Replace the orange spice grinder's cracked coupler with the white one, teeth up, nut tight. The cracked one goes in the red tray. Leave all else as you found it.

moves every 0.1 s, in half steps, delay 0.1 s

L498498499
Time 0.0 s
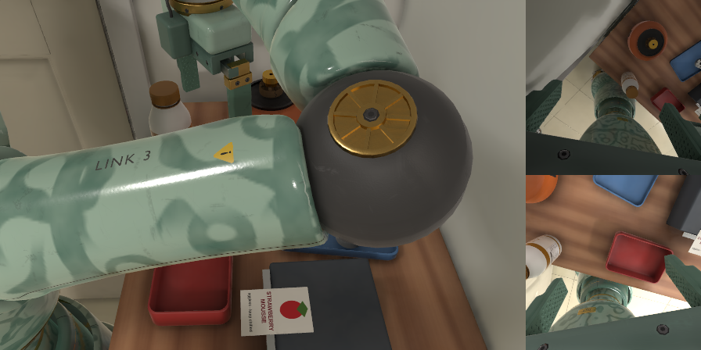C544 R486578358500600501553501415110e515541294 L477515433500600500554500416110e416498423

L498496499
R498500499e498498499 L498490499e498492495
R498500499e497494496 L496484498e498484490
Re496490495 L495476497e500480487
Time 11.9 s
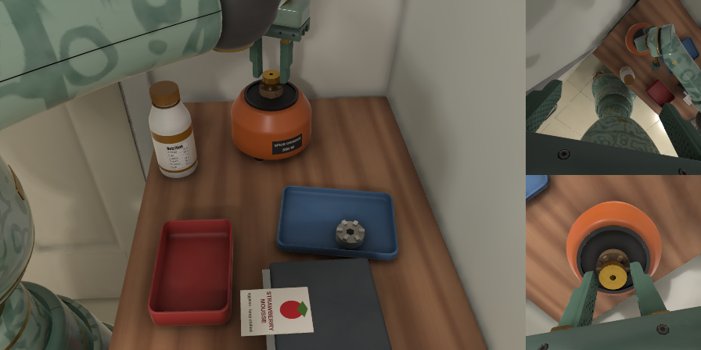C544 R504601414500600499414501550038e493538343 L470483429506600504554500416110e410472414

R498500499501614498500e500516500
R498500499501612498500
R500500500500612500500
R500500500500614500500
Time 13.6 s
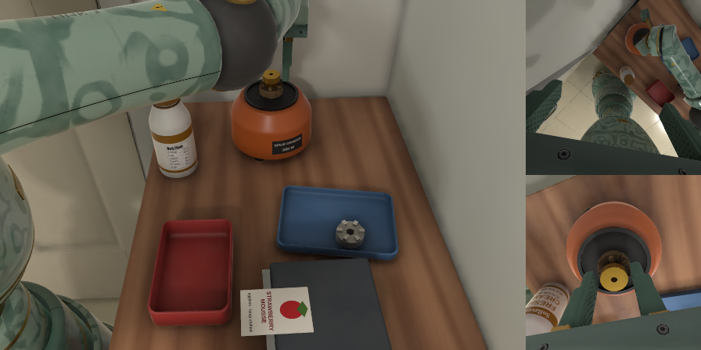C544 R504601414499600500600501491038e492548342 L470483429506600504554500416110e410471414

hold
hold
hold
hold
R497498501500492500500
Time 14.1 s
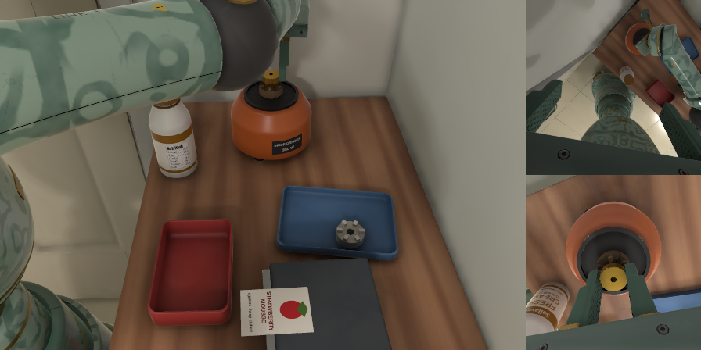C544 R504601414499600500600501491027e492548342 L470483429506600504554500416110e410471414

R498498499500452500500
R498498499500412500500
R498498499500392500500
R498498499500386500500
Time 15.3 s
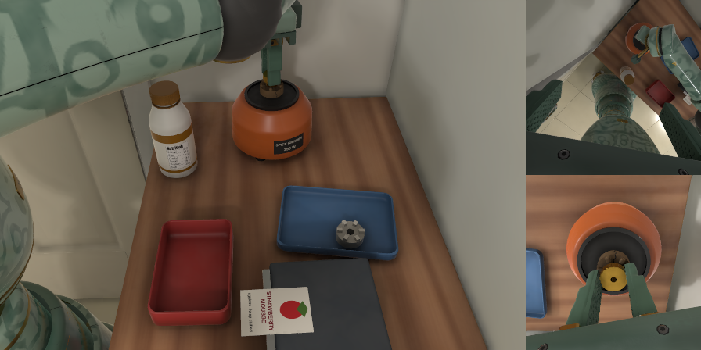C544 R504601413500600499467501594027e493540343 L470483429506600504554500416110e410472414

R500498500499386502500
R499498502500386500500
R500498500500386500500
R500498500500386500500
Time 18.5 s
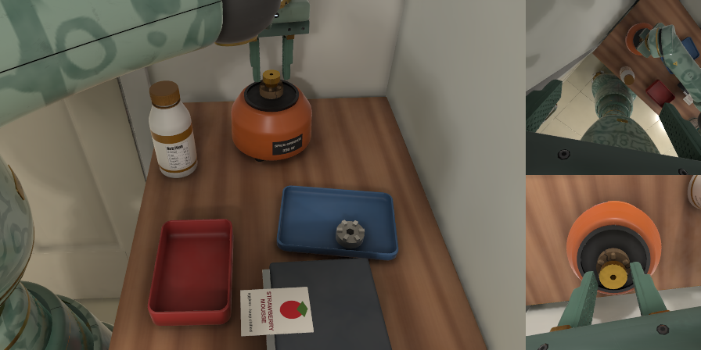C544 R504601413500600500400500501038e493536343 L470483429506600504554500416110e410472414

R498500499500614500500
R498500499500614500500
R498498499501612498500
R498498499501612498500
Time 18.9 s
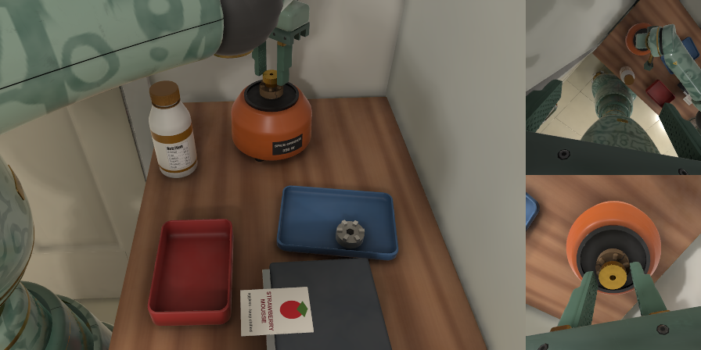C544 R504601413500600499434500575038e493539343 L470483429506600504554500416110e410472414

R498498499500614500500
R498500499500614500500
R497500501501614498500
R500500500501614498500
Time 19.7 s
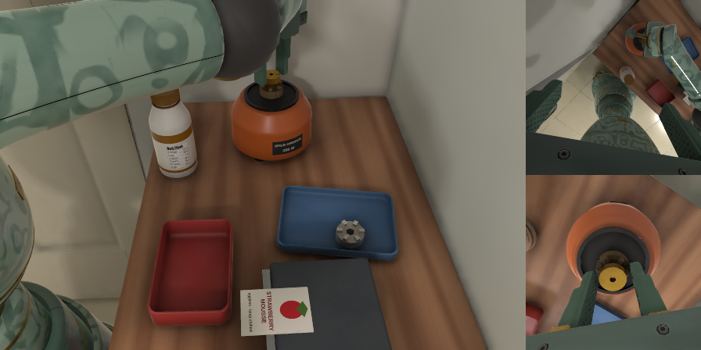C544 R504601413499600500581501559038e493545342 L470483429506600504554500416110e410472414

R498498499500606500500
R498498499500568500500
R500498500500526500500
hold
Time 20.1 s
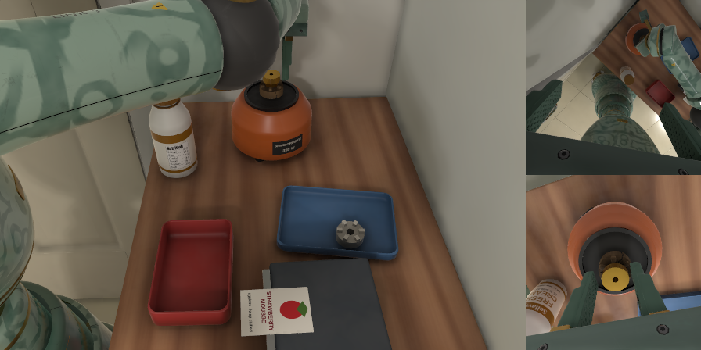C544 R504601413499600500600501493038e493547342 L470483429506600504554500416110e410472414

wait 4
R498498499
hold
hold
hold
R500500496
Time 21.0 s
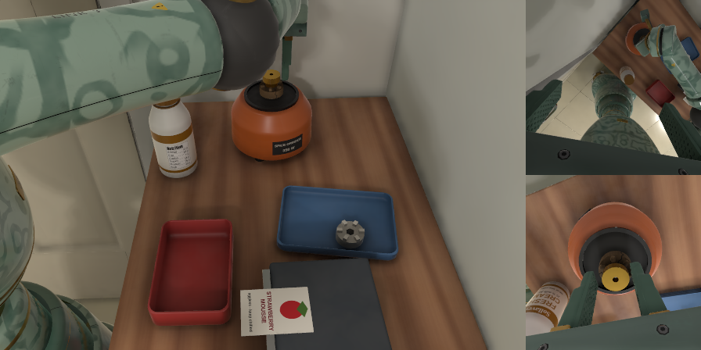C544 R504601414499600500600501492038e493547342 L470483429506600504554500416110e410472414

R501500494
hold
hold
hold
R498498499500500500484
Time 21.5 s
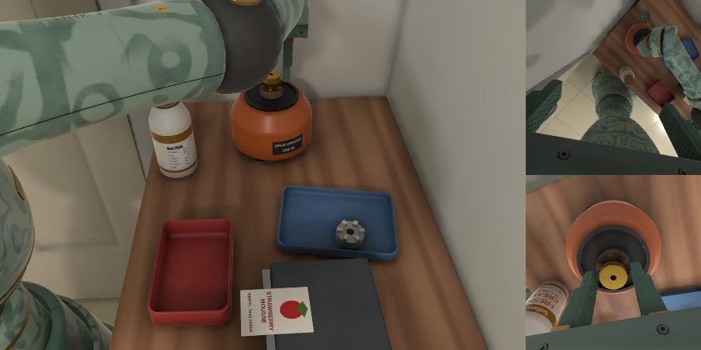C544 R504601413499600500600501492038e493547341 L470483429506600504554500416110e410472414

hold
hold
hold
R498498499500476500494
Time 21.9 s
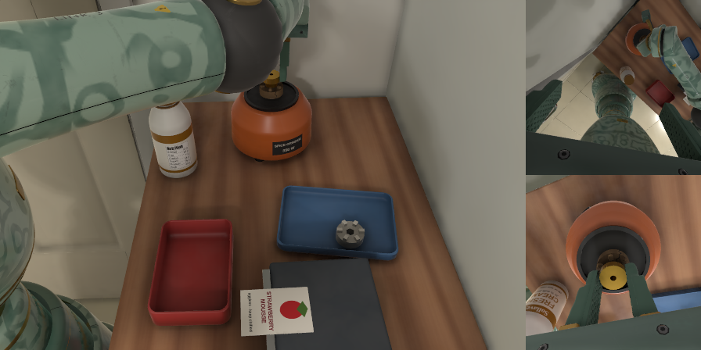C544 R504601413499600500600501492028e493547341 L470484429506600504554500416110e410472414

R498498499500432500500
R498498499500398500500
R498498499500388500500
R498498499499386502500
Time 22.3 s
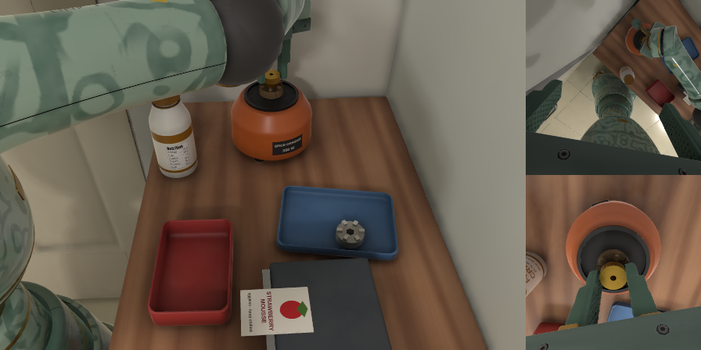C544 R504601413500600500590500543028e494546341 L470483429506600504554500416110e410472414

R498498499499386502500
R498498499497386501500
R499498497497386501500
R499498497497386501500
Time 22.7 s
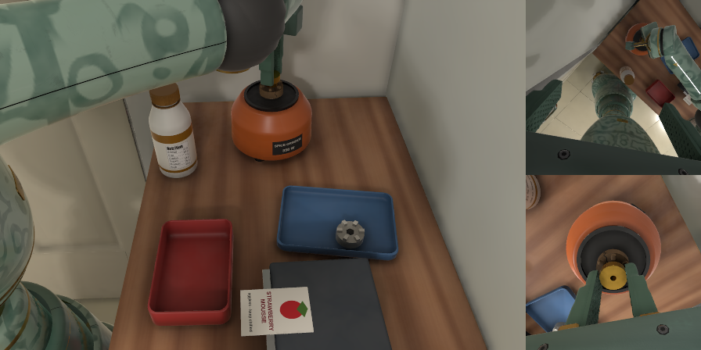C544 R504601413500600500528500596028e494542341 L470483429506600504554500416110e410472414

R499496497497386501500
R499496497497386501500
R499496497498388499500e500494504
R499496497498388499500
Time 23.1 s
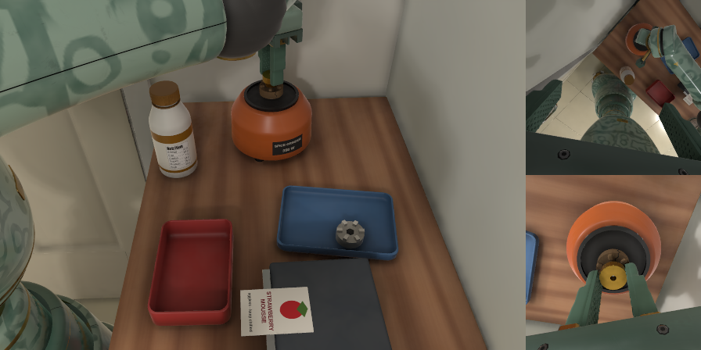C544 R504601413500600500448500585028e494539342 L470484429506600504554500416110e410472414

R501496498498386499500
R501496498498386499500
R501496498498386499500
R501496498498386499500
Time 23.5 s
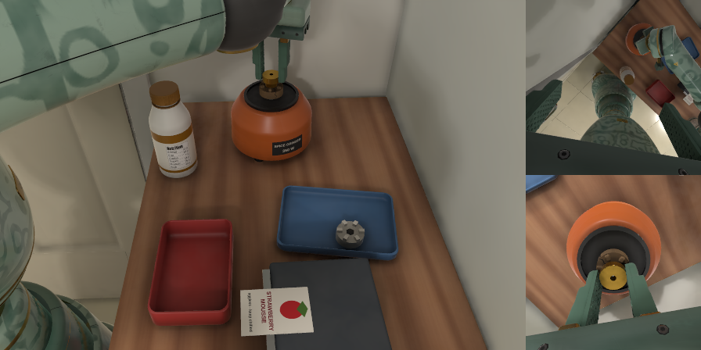C544 R504601413500600500402500519028e494538342 L470483429506600504554500416110e410472414

R501496498498386499500
R500496500500386500500
R500496500499386502500
R501496498499386502500
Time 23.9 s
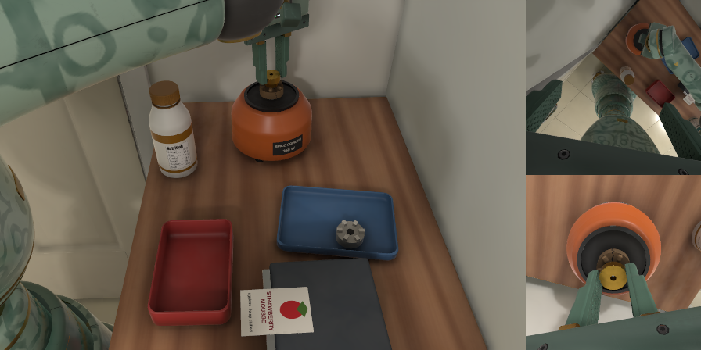C544 R504601413501600500420501440028e494535342 L470483429506600504554500416110e410472414

R501496498500386500500
R498496499500386500500
R500496500497388501500
R500496500498412499500
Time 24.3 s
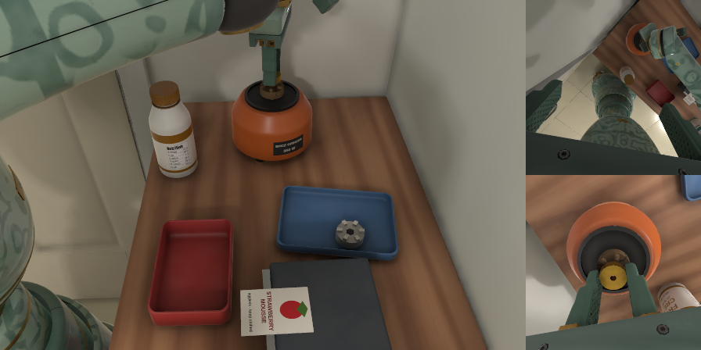C544 R504601413500600501490501400028e494533342 L470483429506600504554500416110e410472414

R498496499500456500500
hold
R498496499499498502500
hold
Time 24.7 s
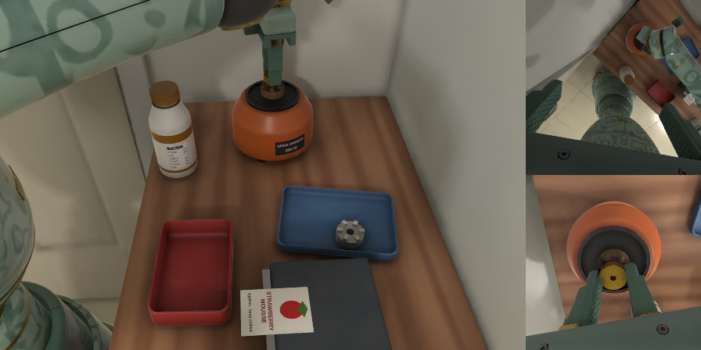C544 R504601413500600501520501402028e494532342 L470484429506600504554500416110e410472414

hold
hold
R498496499500500500510
R498498499
hold
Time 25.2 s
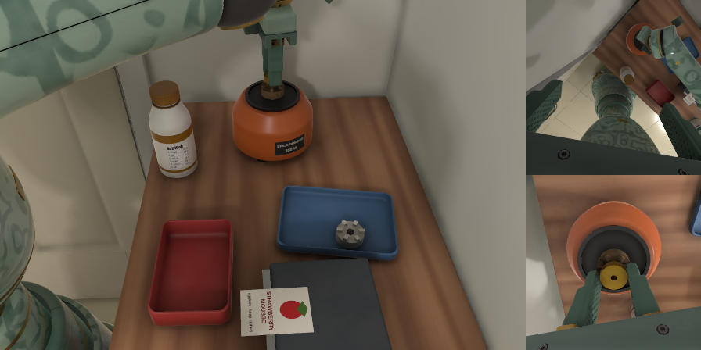C544 R504600413500600501521501402038e494532342 L470483429506600504554500416110e410472414

hold
R500500500500526500500
R498500499500570500500e501510498
R498500499501600498500
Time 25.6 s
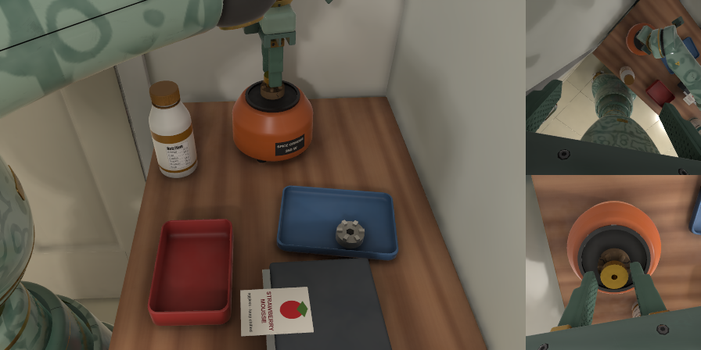C544 R504601413500600501514501401038e494532342 L470484429506600504554500416110e410472414

R498500499501612498500
R500498500501614498500
R500498500500614500500
R498500499500614500500
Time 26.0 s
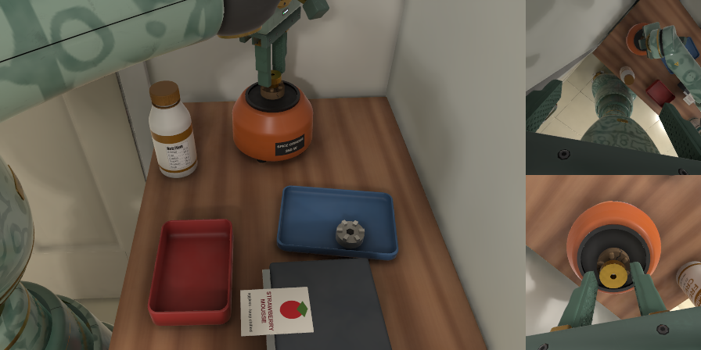C544 R504601413501600500440501420038e494534342 L470483429506600504554500416110e410472414

R498500499501614498500
R498498499501614498500
R498498499501614498500
R500500500501614498500e500516500
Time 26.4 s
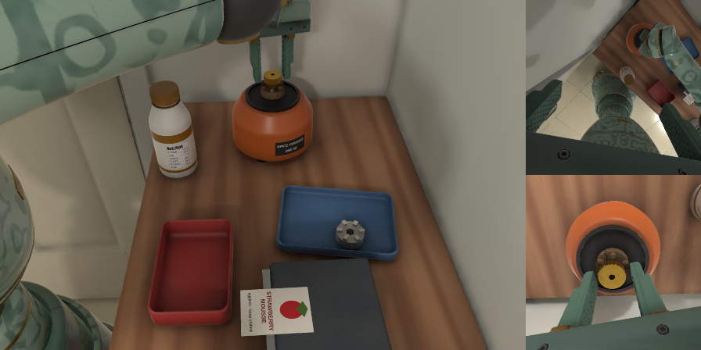C544 R504601413501600500400501490038e494536342 L470483429506600504554500416110e410472414

R500500500501612498500
R498500499500614500500
R498498499500614500500
R497500501501614498500
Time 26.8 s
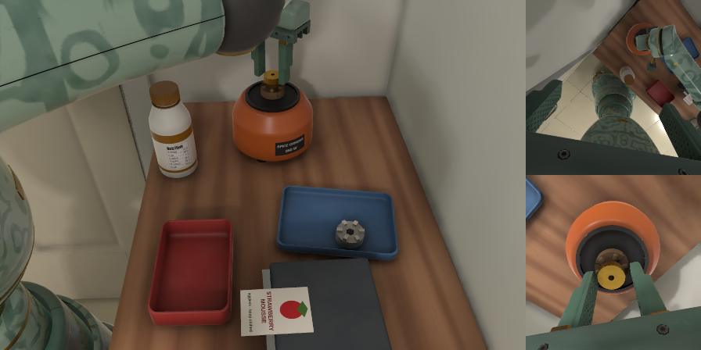C544 R504601413500600499426501567038e494538342 L470483429506600504554500416110e410472414

R497498501501612498500
R498498499501612498500
R500500500501614498500
R498500499500614500500
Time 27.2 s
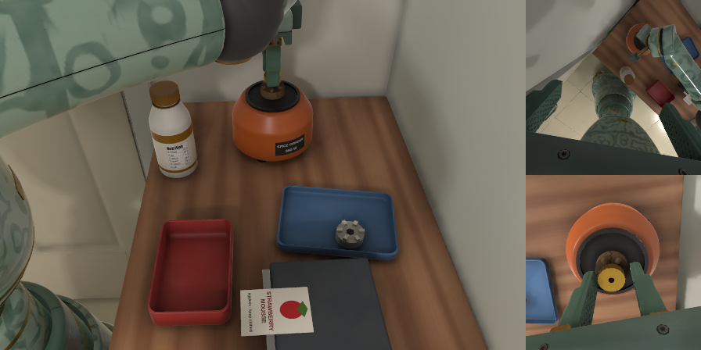C544 R504601413500600500499500600038e494540342 L470483429506600504554500416110e410472414

R498498499500614500500
R500498500501614498500e498520499
R497500501501614498500
R497500501500614500500
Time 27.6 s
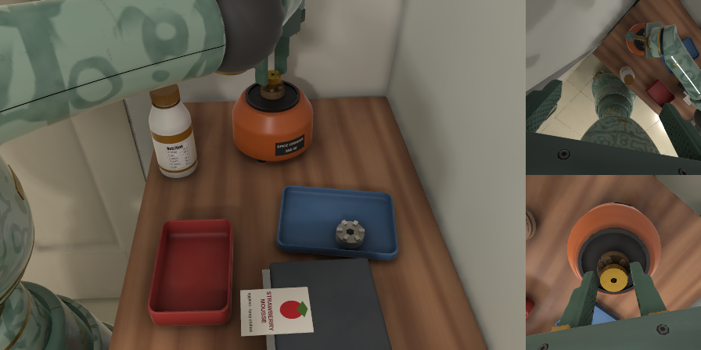C544 R504601413499600500574501567038e494544342 L470484429506600504554500416110e410471414

R497500501500614500500
R500500500501588498500
R498500499501544498500
R499498497500512500500
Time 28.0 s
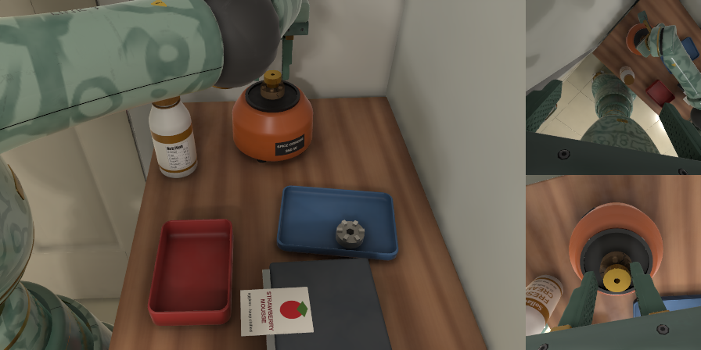C544 R504601413500600500600500497038e493547342 L470484429506600504554500416110e410471414

hold
R500498500
hold
hold
R502500496
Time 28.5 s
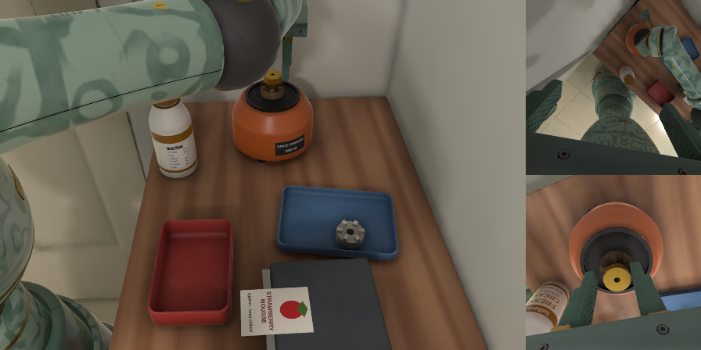C544 R504601413499600500600501492038e493547342 L470483429506600504554500416110e410471414

R505500496
hold
R501498498
hold
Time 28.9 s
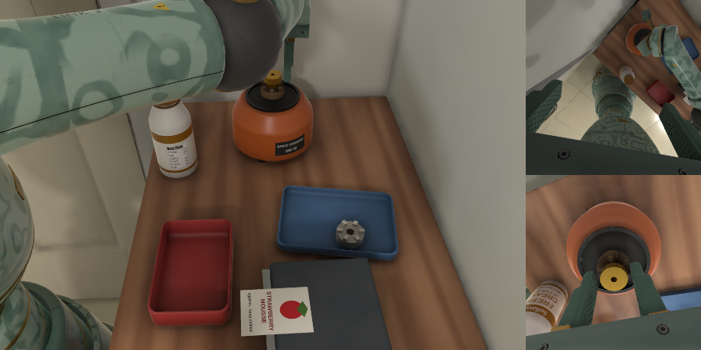C544 R505601413499600500600501492038e493547341 L470483429506600504554500416110e410471414

hold
R498498499500500500484
hold
hold
hold
